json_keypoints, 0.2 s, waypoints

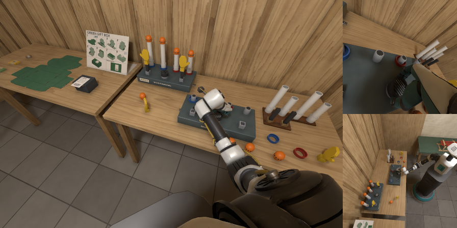R 446 -503 98, 1 1 -100, 18 -98 0, 52, tips 17 13 125, 24 80 125, 6 81 126, -11 42 56, -22 42 51. Base. Head -25 48. Camera 67 -39 721, 60 -28 -75, -42 -91 0
{"arm": {"points": [444.9, -503.7, 217.7, 440.0, -467.2, 97.9, 453.0, -538.4, 97.6], "thumb": [16.9, 13.0, 124.5], "index": [24.2, 80.3, 125.4], "middle": [6.4, 80.5, 125.9], "ring": [-10.5, 42.5, 56.0], "little": [-22.0, 41.6, 50.7]}, "base": [0.0, 0.0, 0.000], "head": [-0.435, 0.839]}

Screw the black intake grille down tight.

{"arm": {"points": [443.6, -502.0, 217.7, 454.5, -475.5, 97.7, 433.3, -528.8, 97.8], "thumb": [14.9, 30.2, 122.5], "index": [22.7, 69.0, 124.0], "middle": [5.6, 67.7, 123.3], "ring": [-10.7, 42.7, 55.9], "little": [-21.3, 40.8, 51.1]}, "base": [0.1, 0.1, 0.000]}
